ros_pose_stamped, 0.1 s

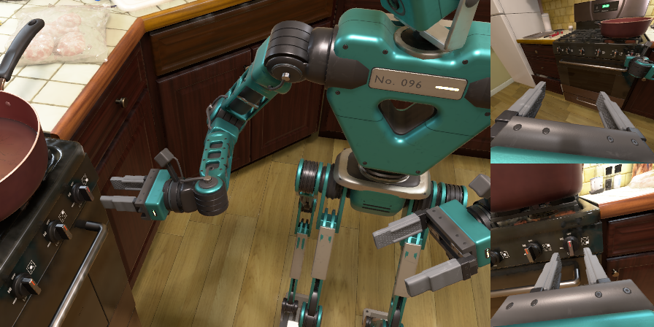R 265 -537 859, 5 -99 -16, -100 -5 0, 42. L 393 -3 994, 48 -83 -28, -87 -41 -27, 94. Camera 827 -121 1575, -69 -17 -70, -24 97 0
right_pose: {position: {x: 0.2651, y: -0.5366, z: 0.8588}, orientation: {x: 0.552, y: -0.524, z: 0.470, w: 0.446}}
right_gripper: {position: 0.0422}
left_pose: {position: {x: 0.3934, y: -0.0026, z: 0.9941}, orientation: {x: 0.627, y: -0.494, z: 0.558, w: 0.225}}
left_gripper: {position: 0.0940}

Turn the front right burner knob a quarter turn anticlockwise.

right_pose: {position: {x: 0.2674, y: -0.5474, z: 0.8558}, orientation: {x: 0.551, y: -0.525, z: 0.469, w: 0.447}}
